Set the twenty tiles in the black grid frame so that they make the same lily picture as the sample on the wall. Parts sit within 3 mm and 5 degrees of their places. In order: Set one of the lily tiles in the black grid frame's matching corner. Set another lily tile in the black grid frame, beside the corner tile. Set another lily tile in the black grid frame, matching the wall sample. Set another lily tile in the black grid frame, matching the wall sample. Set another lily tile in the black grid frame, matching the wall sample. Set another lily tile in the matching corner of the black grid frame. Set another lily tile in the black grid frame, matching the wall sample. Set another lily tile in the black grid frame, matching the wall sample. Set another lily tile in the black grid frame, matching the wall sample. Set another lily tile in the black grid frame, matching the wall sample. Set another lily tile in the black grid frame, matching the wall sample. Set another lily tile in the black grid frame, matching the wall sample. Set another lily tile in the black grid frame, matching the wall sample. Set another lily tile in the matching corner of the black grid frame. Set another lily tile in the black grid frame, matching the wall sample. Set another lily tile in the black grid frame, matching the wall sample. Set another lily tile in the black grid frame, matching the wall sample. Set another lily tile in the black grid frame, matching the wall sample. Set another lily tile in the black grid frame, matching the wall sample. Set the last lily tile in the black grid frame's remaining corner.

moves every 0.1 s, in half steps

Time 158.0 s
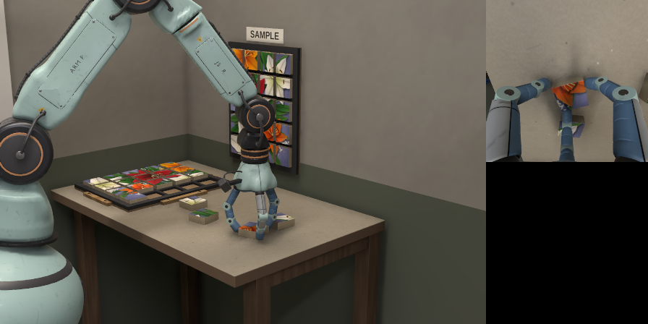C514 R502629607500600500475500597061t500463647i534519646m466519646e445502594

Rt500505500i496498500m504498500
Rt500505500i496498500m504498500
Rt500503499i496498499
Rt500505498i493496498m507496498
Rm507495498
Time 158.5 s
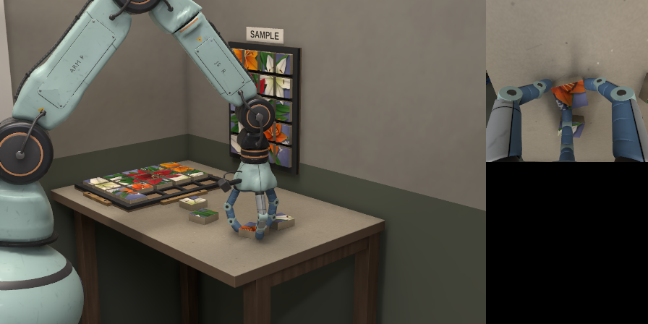C514 R502629607500600500475500597056t500465646i532519646m468519647e445502594

R500492500
R499482502
R491460509500506500500
R479444521501516503500m507496498
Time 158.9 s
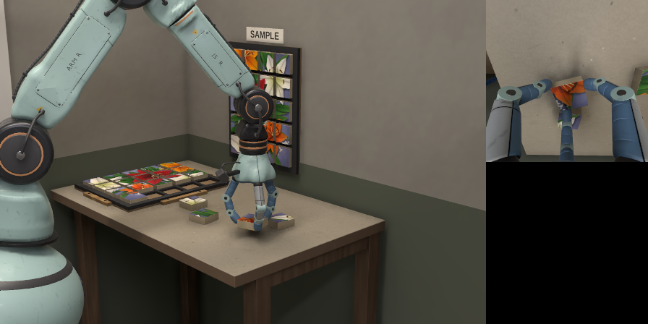C514 R502625608500600500476500597056t500465646i532519646m468518646e442500593

R459450543500534504500
R439466562499550508500
R429478573499558508500
R428486575499560508500
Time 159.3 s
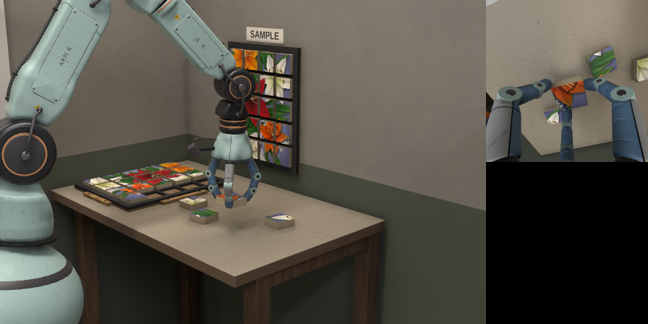C514 R488616622496600500516501599056t500465646i532518646m468518646e432495595

R429490573498560510500
R428492577498560510500
R428496577496560509500
R428498577496562509500
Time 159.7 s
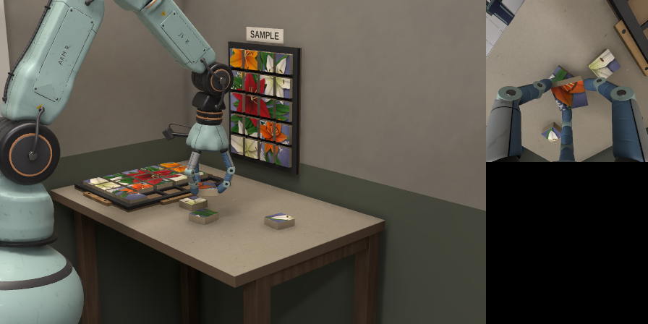C514 R472614639490600500558506581056t500465646i532518646m468518646e427493599

R428498577493562510500
R428500575493562510500
R428502575493562510500
R426504576491562509500
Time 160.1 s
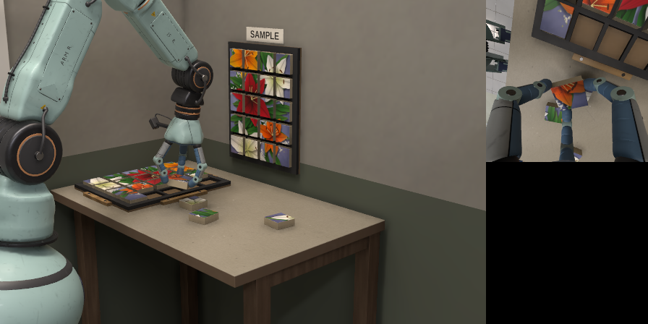C514 R456614655484599500588514546056t500465646i532518646m468518646e424494604

R428508577491564509500
R432514572491562509500
R441518561492554507500
R451520550492544507500
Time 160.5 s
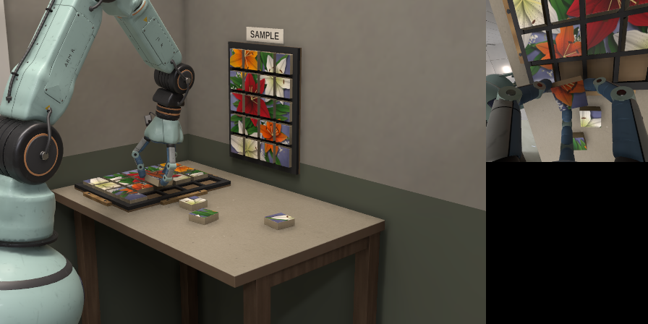C514 R441617669480598501598520504056t500465646i532518646m468518646e422497612

R470518532496528505500
R486514516499514502500
R497508503
Ri494495498
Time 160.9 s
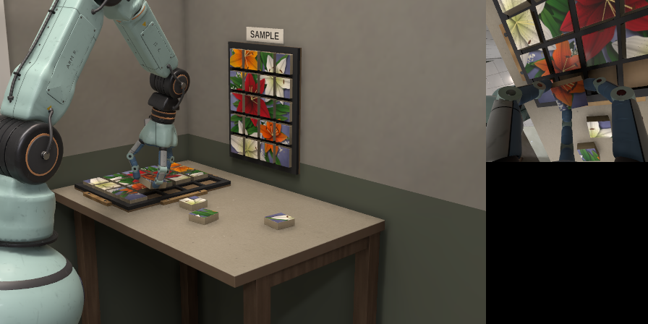C514 R438620672478598501597522494056t500465646i532518646m468518646e422499615

hold
hold
hold
R500512500498500499500
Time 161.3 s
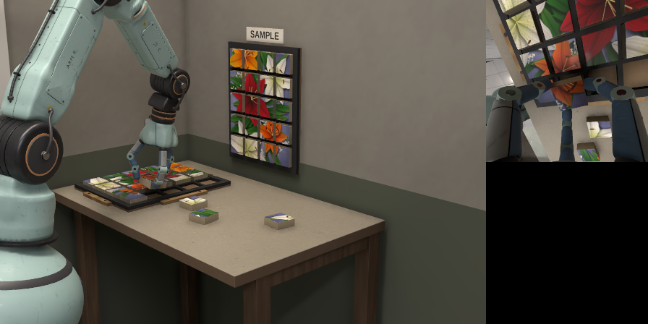C514 R438620672478598502597522494056t500465646i532518646m469518646e422499615

R500522500
R500524500
R500520500
R500514500
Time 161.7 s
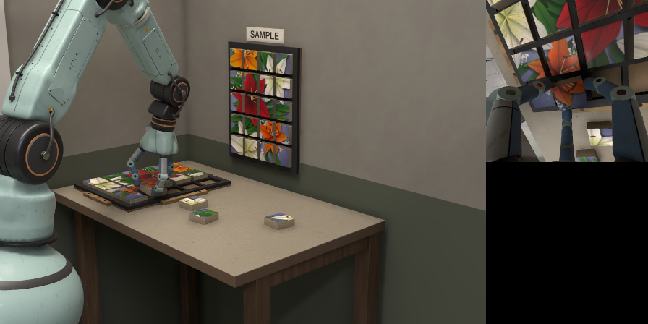C514 R438625672479598501598521494056t500465646i532517646m469518646e424501618

R500510500
R505506498
R509504500499500497500
R506506501495500491500
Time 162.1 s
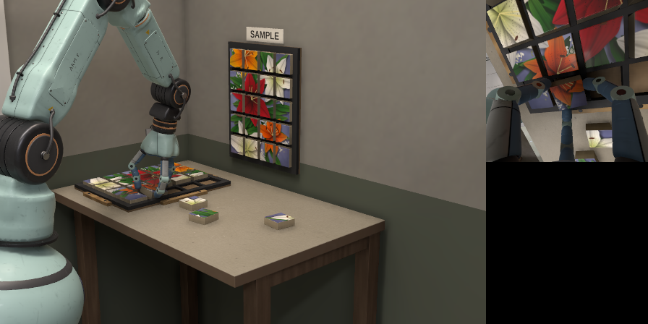C514 R439626672480598500598520494056t500463646i532517646m470517646e425501618

R499508502491500485500t500505499i496498499m503498499
R497506501494500489500t500503500i499500500m501500500
Rt500501500i502501501m498501501
Rt500498500i504502501m496502501
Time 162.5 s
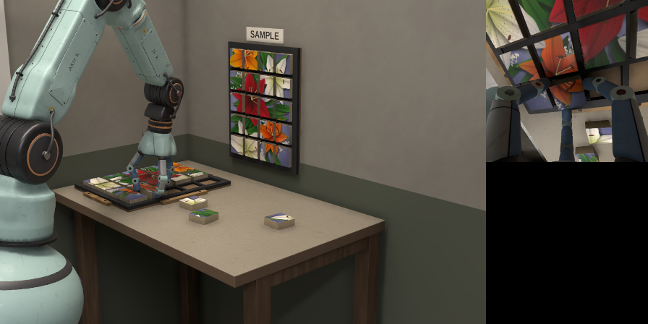C514 R439627672486599497599514493057t500461647i532517646m469517646e423501620

Rt500497499i505503500m495503500
Ri504503500
Ri504503500m496503500
Rm496503501
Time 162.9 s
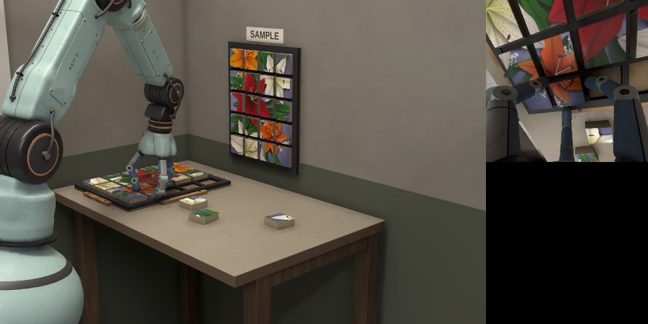C514 R439627672486599497599514493063t500459646i535519646m467518645e423501620

Ri501500500
Rm496503501
Rm495504501
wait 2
R500494500
R502482496t500498501i501501501m494505502
R512460483501506498500i501502501m497502501
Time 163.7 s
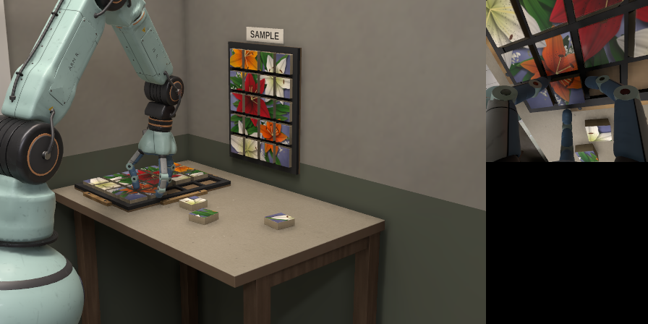C514 R439625672486599497599514493069t500458646i537519646m462522646e422501619

R529444465500514496500m500499500
R556454431497528492500
R577476403496544489500i500501500
R587494392497552488500
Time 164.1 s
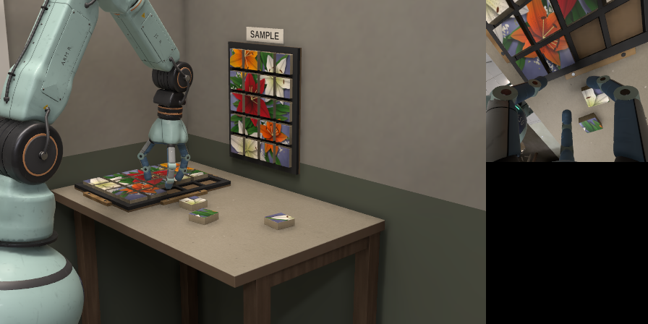C514 R451616658491600499596508472071t500457647i537521647m462522647e421494606

R587506392498554486500
R576516405499550488500
R560522426500540491500
R536522455498526495500
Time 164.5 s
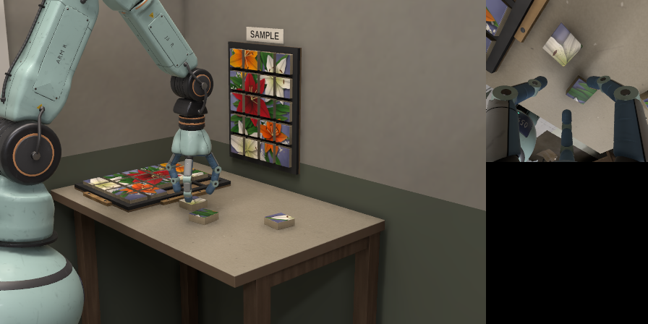C514 R466618640498600501582502443071t500457647i537522647m462522647e424492599

R515516481497512497500
R504510495
R501504498
hold
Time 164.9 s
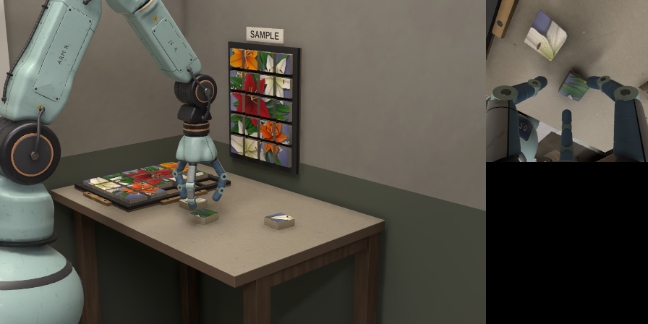C514 R470621636500600500577500436071t500457647i537522647m462522647e425493600

hold
hold
R499516502
R499532502501498498500
R500536500
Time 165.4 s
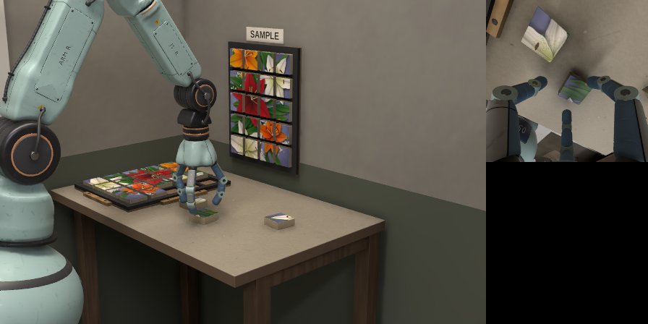C514 R470624636500600500577500436071t500457647i537522647m462522647e427494601

R500530500502498501500t500506500i495497500m505497500
R500520500t500513500i489494500m511494500
R500512500
Rt500503499i497498499m503499499
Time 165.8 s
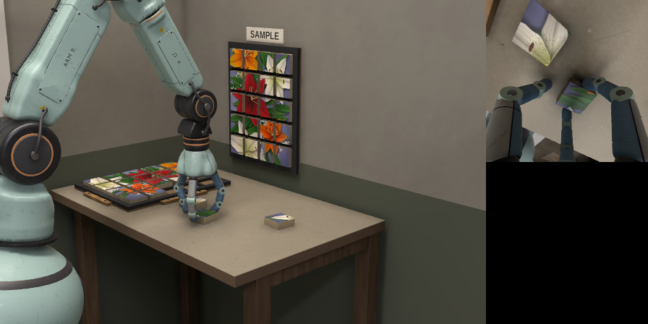C514 R470629636500600501578501437054t500467647i531518647m468518647e430496603

Rt500503498i494497498m506497498
Ri493497497m507497498
Rt500505499i491496498m509496498
hold
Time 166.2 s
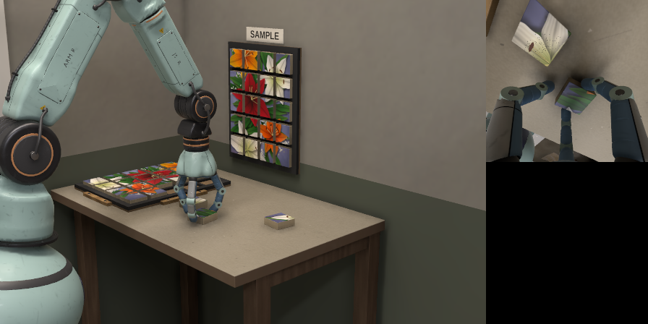C514 R470630636500600501578501437050t500470645i531516646m469516646e430496603

hold
hold
R502492501
R502482501500498500500
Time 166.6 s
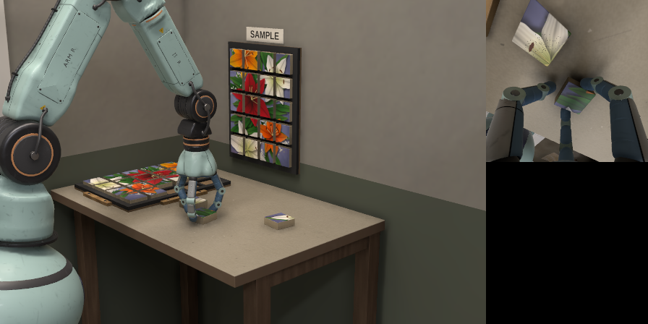C514 R470629636500600501578501437048t500472645i530515646m469515646e429496603

R498464505500488500500
R494448513499474502500
R490454526501448503500
R487472538502426505500
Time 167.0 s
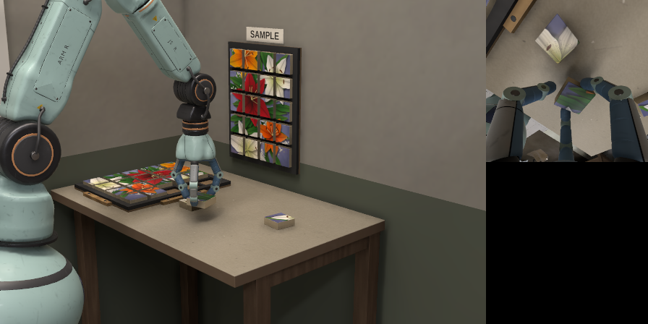C514 R469620639499600501589501455048t500472645i530515646m469515646e425493600

R486484544502414505500
R485490544504412506500
R485492544506412507500
R485494544506414507500
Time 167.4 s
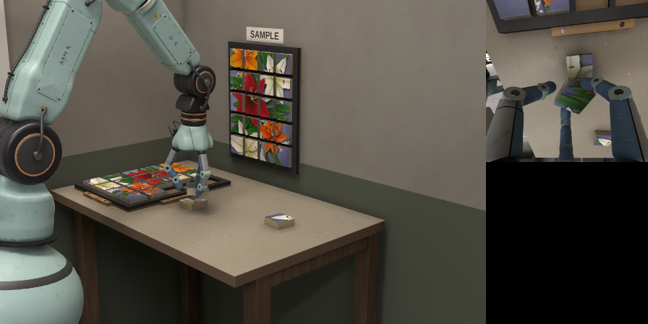C514 R465617648494600501598506520048t500472645i530515646m469515646e425494603

R485496544508414506500
R485498544508412506500
R486498544510412507500
R486498544510414507500
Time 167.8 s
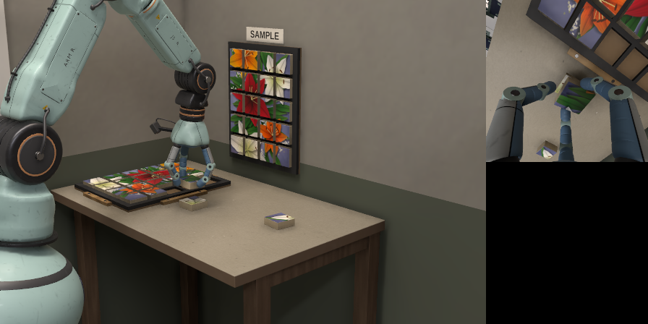C514 R462616658489599501565507576048t500472645i530515646m469515646e426496608

R486498544513416506500
R485502544513416506500
R485504544515414505500
R485504544515414505500
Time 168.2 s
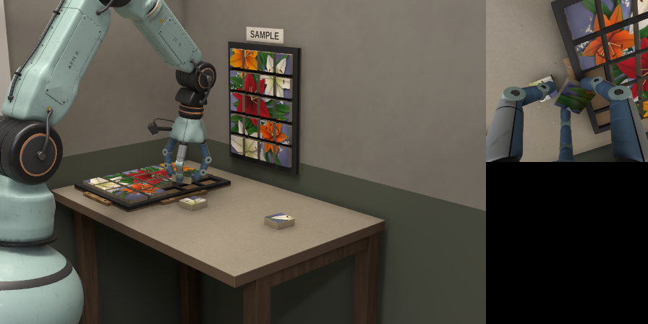C514 R458617668484599501505500600048t500472645i530515646m469515646e428500613

R485504542515416505500
R485508542517418506500
R488512536515430505500
R491514529514446504500
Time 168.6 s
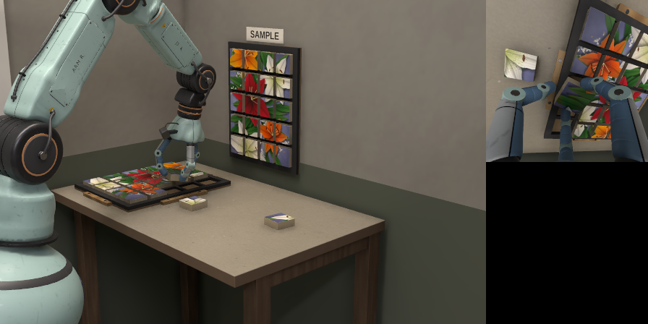C514 R455618676480598501449489585048t500472645i530515646m469515646e429504618

R494512519510466502500
R497510507504484502500
hold
R499502502
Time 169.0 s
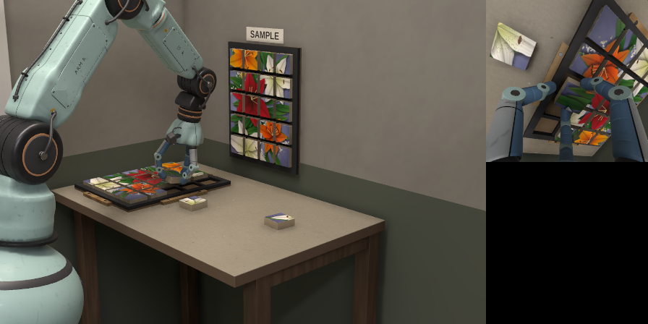C514 R454620679478598501435485575048t500472645i530515646m469515646e430506621

hold
R500500500
hold
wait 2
R497512501502502501500
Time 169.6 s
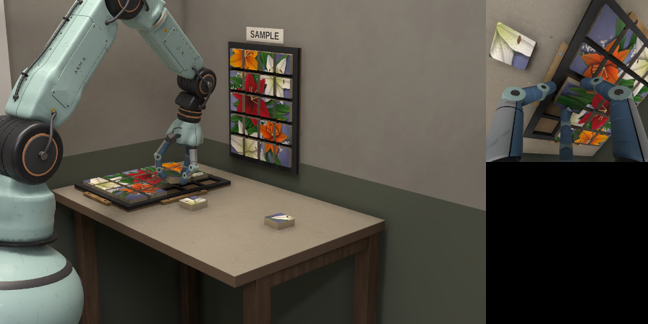C514 R454620679478598501435484575048t500472645i530515646m469515646e430506621

R497522501
R497524501
R500520500
R500514500
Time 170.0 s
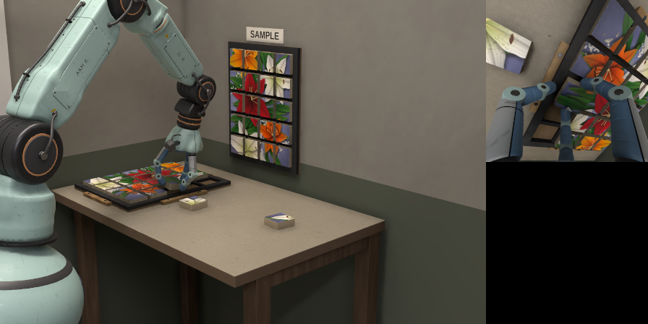C514 R453625679477597502436484575048t500472645i530515646m469515646e431508622

R502510501
R504506500
R509502500
R504500500497500492500
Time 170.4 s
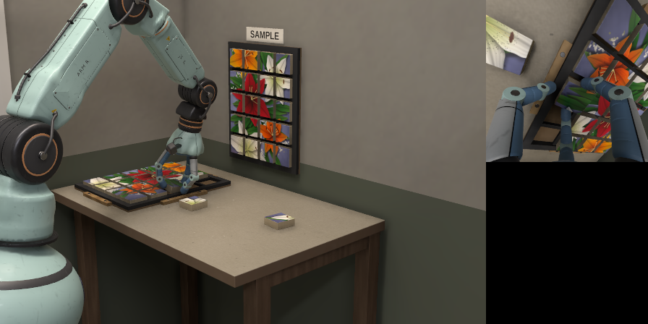C514 R454627679477597502436484575049t500472645i531515647m469516646e432508623

R499502502493500486500
R499502502494500489500t500497500i494499498m504499499
Rt500491501i500503499m498502500
Rt500487502i504505500m494505501
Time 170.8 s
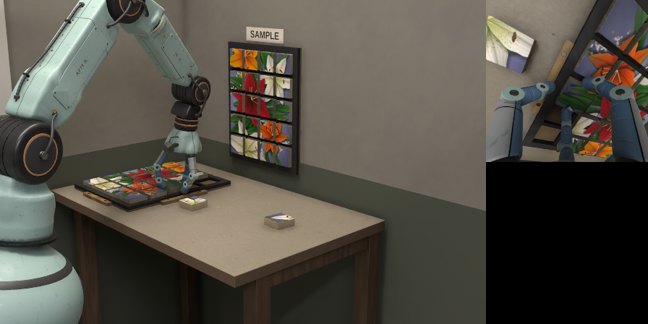C514 R454627679484599499435491576052t500469645i532517646m470516646e430508624

Rt500489501i504505500m494505500
Ri504504500m495504500
Rm498501500
Ri502501500
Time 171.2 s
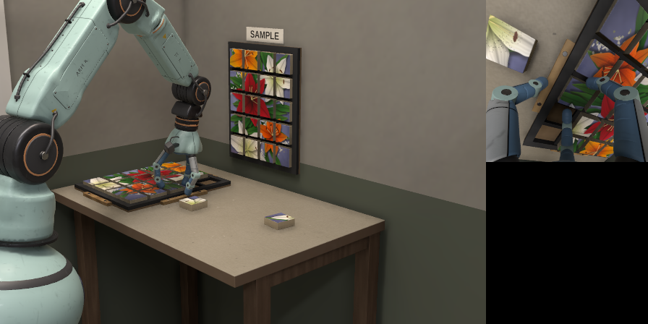C514 R454627679484599499435491576067t500458646i536521646m464521647e430508624

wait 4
R499502497i502500501
hold
Ri503500501
R498502499
hold
R498500499i504499501
R498492499
R500480496501496498500t500498500i507501501m498501500
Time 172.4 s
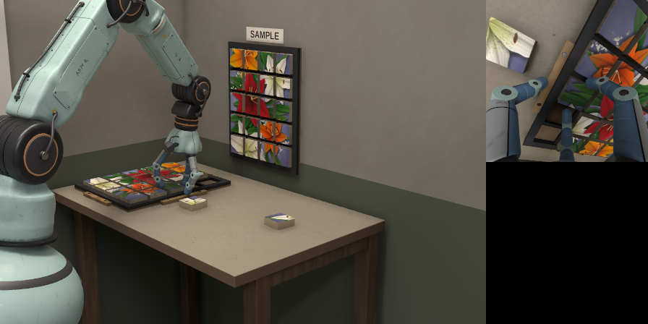C514 R454626679484599499435491576068t500458646i537521647m464521647e430507623

R512464479502478495500i504501500
R525454459506458492500i500501499
R535468437507438490500
R545488421508424486500
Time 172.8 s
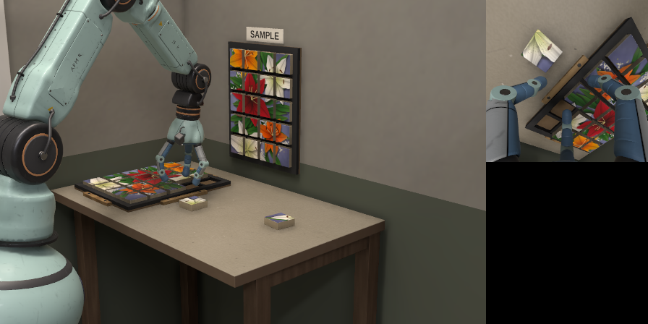C514 R459619671490600499416492553072t500456646i539522647m462522647e427501615

R544504423507424485500
R537510433504432486500
R524514458500456491500
R512512479498480495500
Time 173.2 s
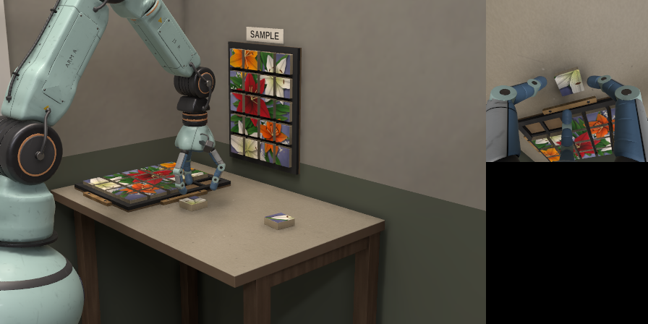C514 R467620657499600500400499508072t500456646i538522646m462522646e427497609

R503508493499492497500
R503502499
hold
R500500500
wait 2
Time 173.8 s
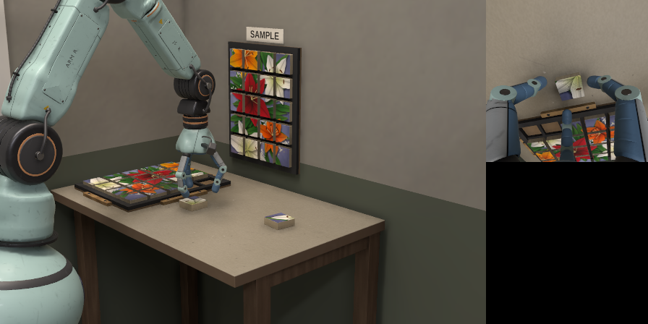C514 R468621656500600500400500504072t500456646i538522646m462522647e427497609

hold
hold
R502500501
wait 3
R498514504500502500500
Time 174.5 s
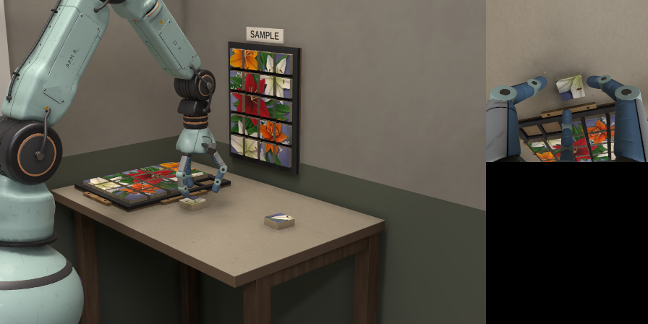C514 R468621656500600500400500504072t500456646i538522646m462522646e427497609

R499530506500504500500
R500534504
R499530502t500505500i495498500m504498500
R498520499
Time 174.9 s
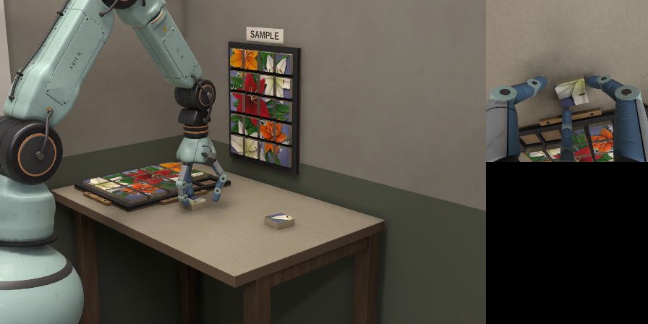C514 R468628657500600500400500506070t500457646i538521646m462522647e430500612

R500512500t500505500m504498500
Rt500505500i496498500m504498500
Rt500505500i496497500m504498500
Rt500505500i496497500m504497500
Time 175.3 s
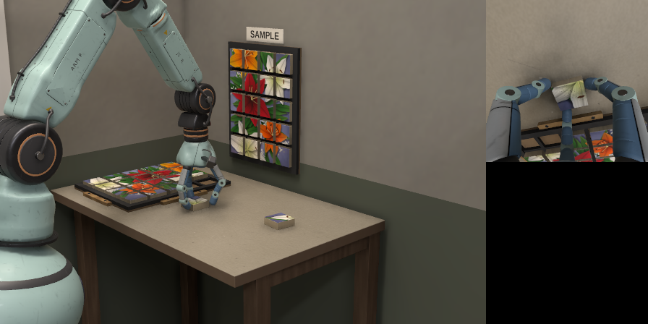C514 R468629657500600500400500506059t500464646i533519647m467519647e431501613

Rt500502500i500499500m501499500
Rt500503499i496498499m504497499
Rt500505499i492496498m508496498
hold
R500494500t500506498m508496498
R500484500500502500500i493496498
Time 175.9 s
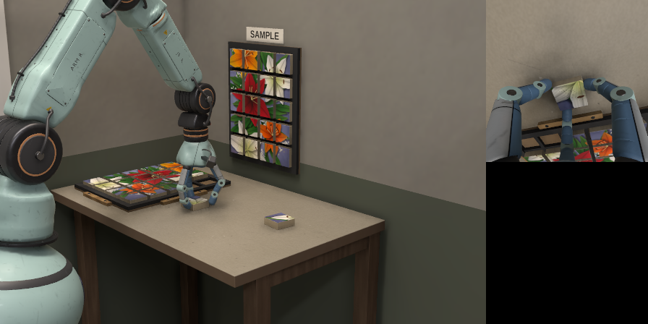C514 R468629657500600500400500506056t500465647i531518646m468519647e430501613

R498464504500512500500
R498450510499526502500m507495498
R495460520500548504500
R494478528499570506500
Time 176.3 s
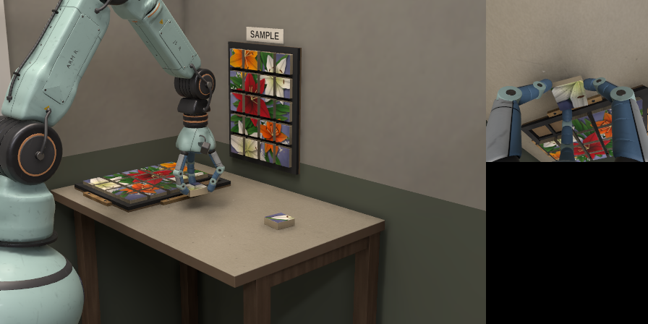C514 R467620659499600500404499527056t500465646i531518646m468518647e428498610

R496486533498580505500
R497490531497582507500
R495494531497584507500
R495494531495580506500
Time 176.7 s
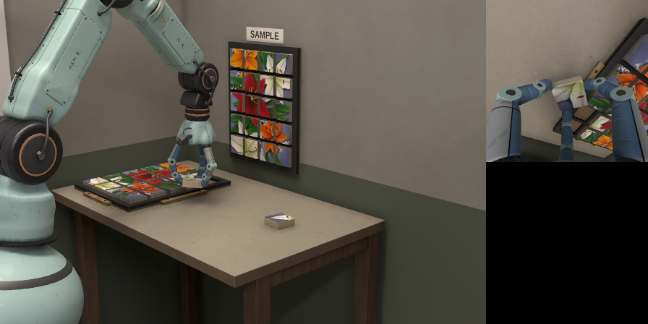C514 R466618666494600500437496578056t500465646i531518646m468518646e428500613

R494494532495582506500
R494496532495582506500
R494498532493582506500
R495498531492582507500
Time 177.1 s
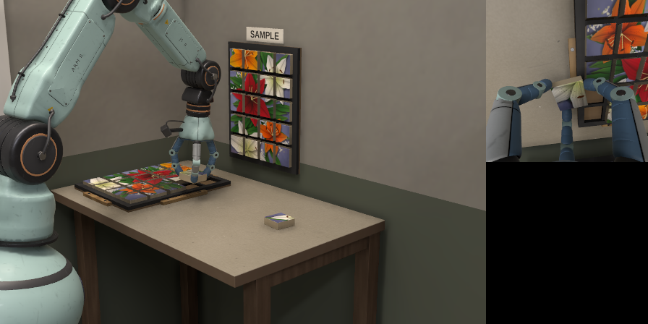C514 R465617673490600500494499600056t500465646i531518646m468518646e430503616

R496498533492582507500
R497498531490580507500
R494500532489582506500
R495500531489580506500
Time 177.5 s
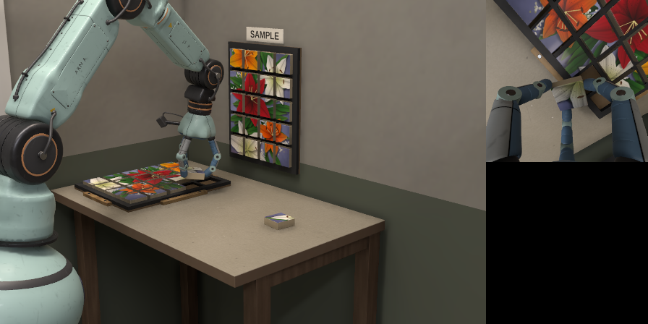C514 R463617680486599500554507584056t500465646i531518646m468518646e431506620

R495502531488580508500
R495502531488578508500
R494504532486580507500
R495506531486576507500
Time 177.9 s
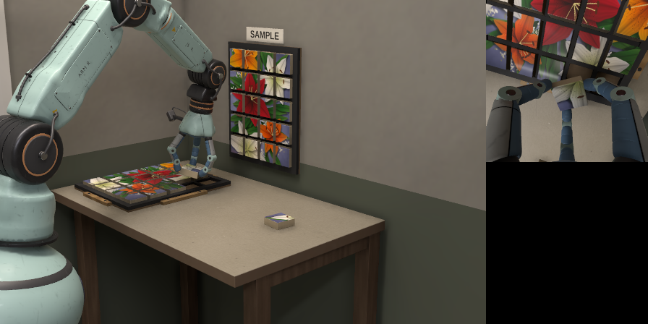C514 R462617687481598501591517538056t500465646i531518646m468518646e433510625

R496508527487568505500
R497508521489552504500
R497510512494534504500
R499508506497516501500
